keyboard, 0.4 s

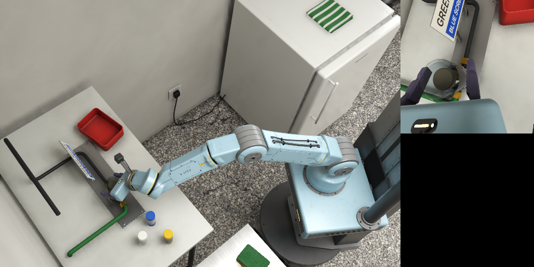R -215 1473 641, -69 61 38, 49 1 87, 68. Base. Camera 1583, 4 87 49, 100 -5 0

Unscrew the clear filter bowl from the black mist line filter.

> d8 s8 e22
